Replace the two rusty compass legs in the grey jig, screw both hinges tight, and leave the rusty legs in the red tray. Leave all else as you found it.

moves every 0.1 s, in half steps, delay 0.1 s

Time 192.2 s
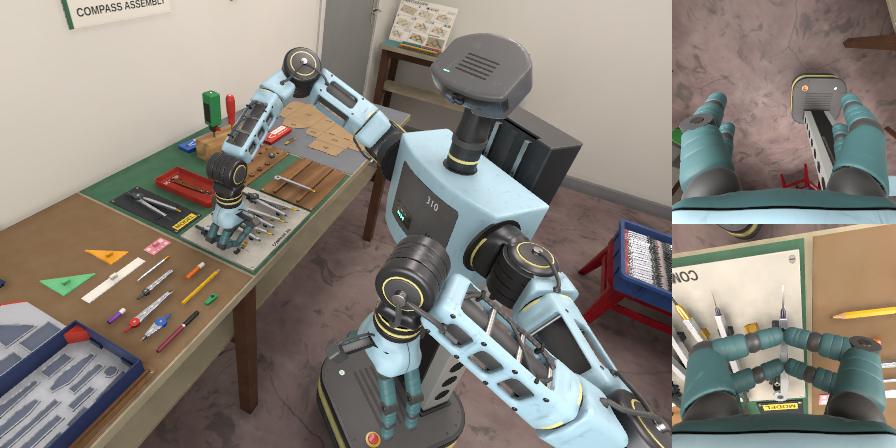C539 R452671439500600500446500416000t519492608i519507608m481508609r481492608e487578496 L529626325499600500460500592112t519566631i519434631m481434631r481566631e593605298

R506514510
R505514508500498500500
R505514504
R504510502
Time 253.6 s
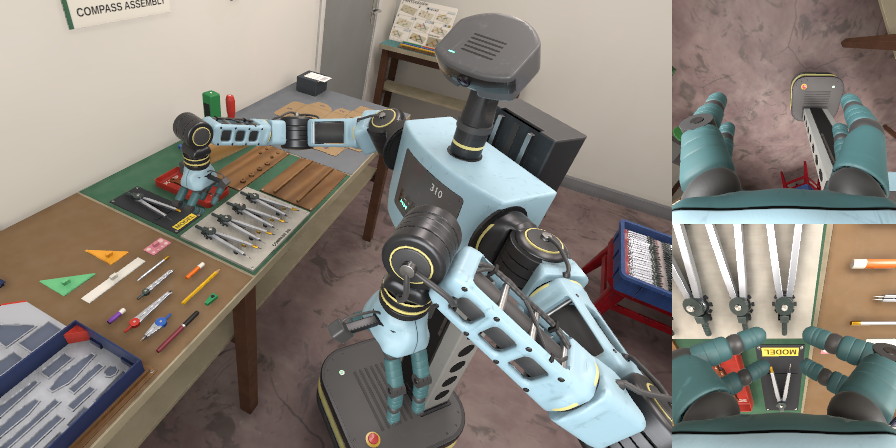C539 R431657456500600500456500410030t519477609i519524609m481523609r481478609e487620505 L529614325499600500460500592112t519566631i519434631m481434631r481566631e592594298

R502446499e501446497 L503446501e500446500
R503444501e499442498 L503444501e500444500
R503444501e499444498 L503444501e500444500
R501444502e499446498 L501444502e497446499
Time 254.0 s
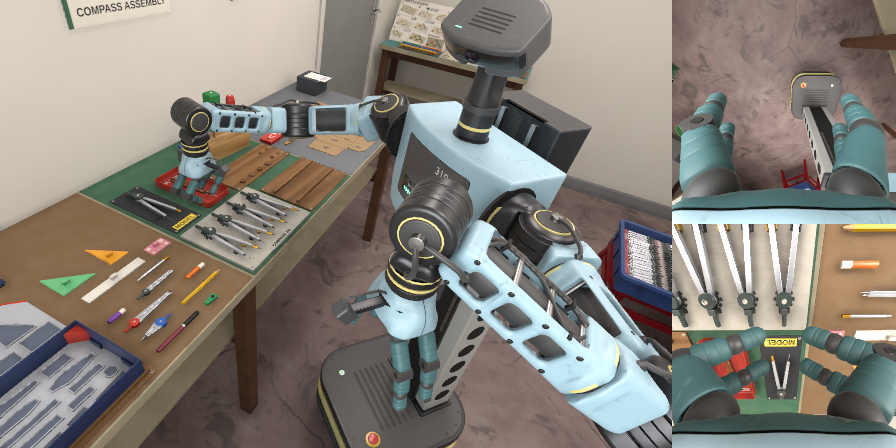C539 R431647456500600500456500410030t519477609i519524609m481523609r481478609e487611505 L529605325499600500460500592112t519566631i519434631m481434631r481566631e592585298

R501446502e498448497 L501448502e497448499
R501450502e499450498 L501450502e498450501
R503460501e501454497 L503460501e502454499
R503474501e502466499 L503474501e504464500
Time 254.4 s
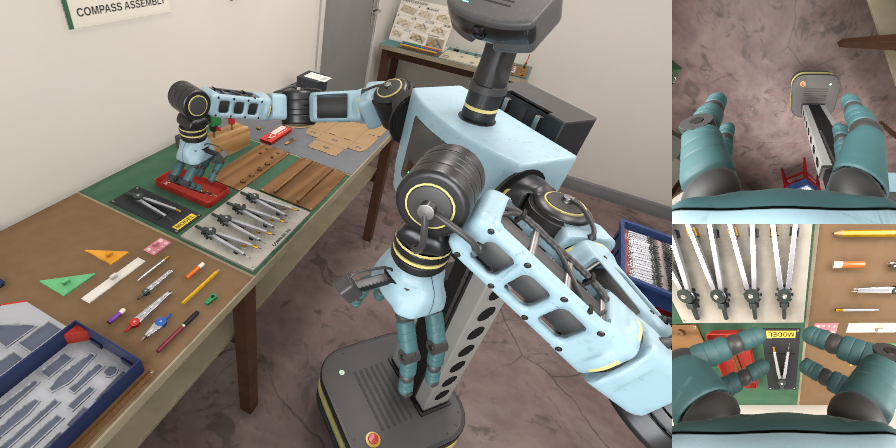C539 R431639456500600500456500410030t519477609i519524609m481523609r481478609e487602505 L529597325499600500460500592112t519566631i519434631m481434631r481566631e592576298

hold
hold
hold
hold
Rt500497505i500502504m500503505r500496505
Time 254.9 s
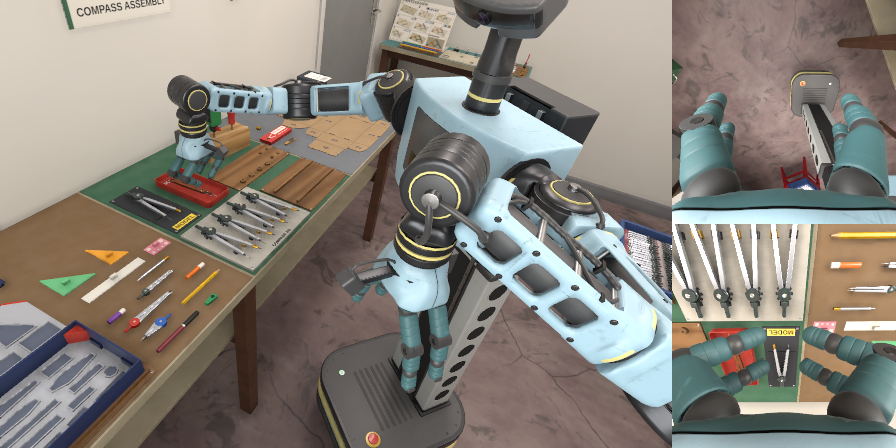C539 R431638456500600500456500410030t519477609i519524609m481523609r481478609e487600505 L529595325499600500460500592112t519566631i519434631m481434631r481566631e593574298

Rt500486515i500513515m500513515r500486515
Rt500472520i500529521m500529521r500470521
Rt500465517i500533518m500533518r500467518
Rt500471508i500528510m500528510r500472510
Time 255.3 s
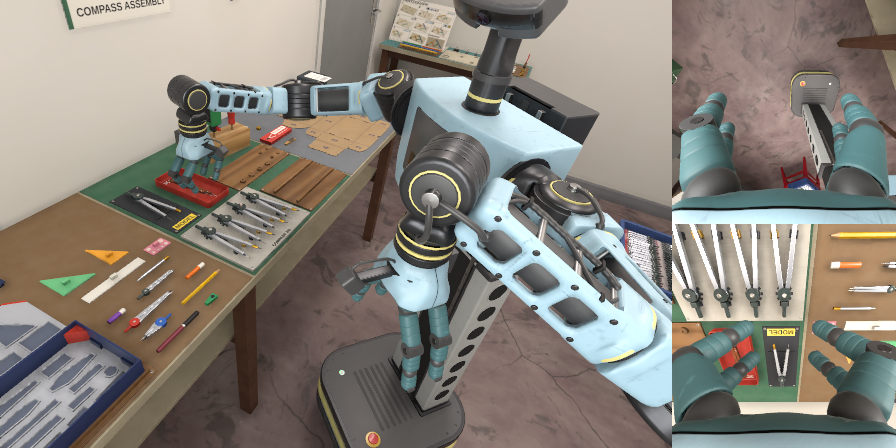C539 R431638456500600500456500410080t519451629i519547629m481547629r481453629e487600505 L529595325499600500460500592112t519566631i519434631m481434631r481566631e593574298

Ri500516503
Rt500493500i500510500m500510500r500490500
Rt500498500
hold
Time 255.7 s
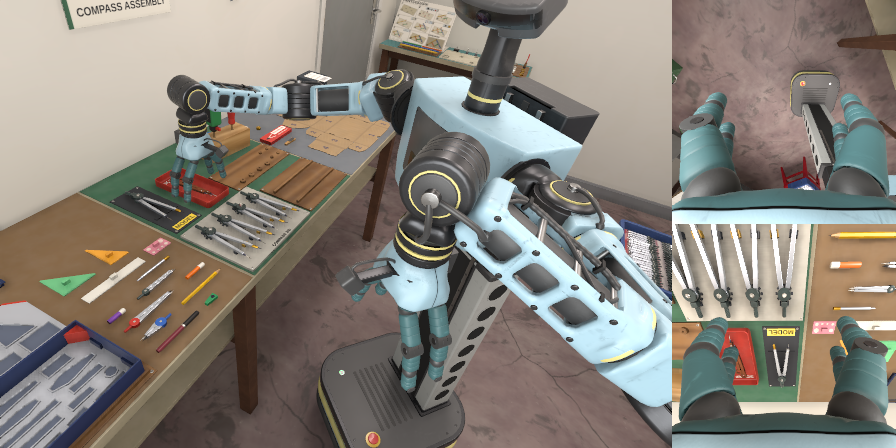C539 R431638456500600500456500410112t519434631i519565632m481565631r481436631e487600505 L529595325499600500460500592112t519566631i519434631m481434631r481566631e593574298

B499496506
Rr500499500 B498486520
B497473538
B496461553
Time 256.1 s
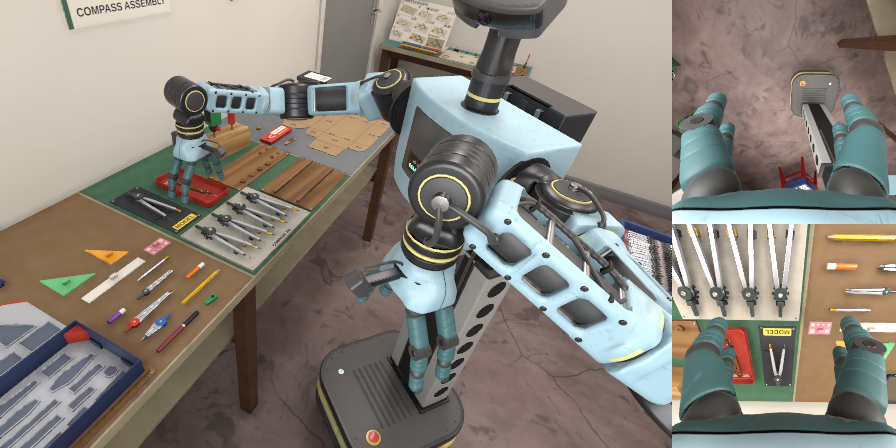C539 R428637451500600501460500408112t519434631i519566631m481566631r481434631e482600505 L533596326499600500456499590112t519566631i519434631m481434631r481566631e598574304

B495453564
B494450569
B495451569
B495455562
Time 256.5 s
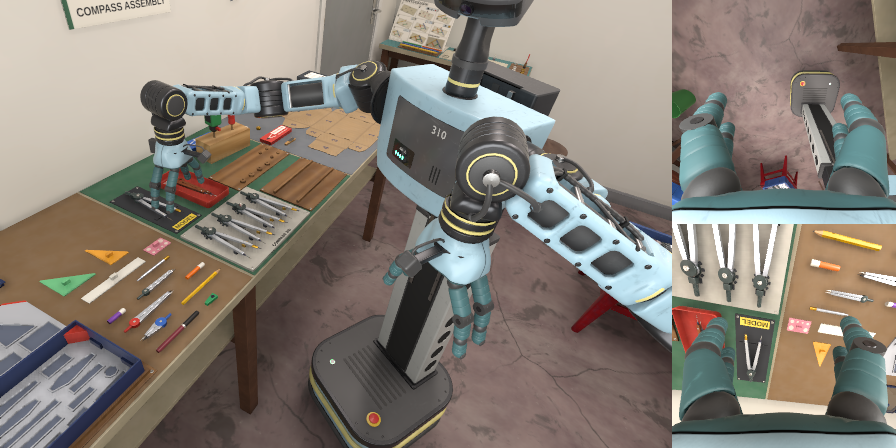C539 R420638442500600500478500402112t519434631i519566631m481566631r481434631e463600503 L546595339499600499440500580112t519566631i519434631m481434631r481566631e614574327

B496464550
B497476534
B499489516
hold
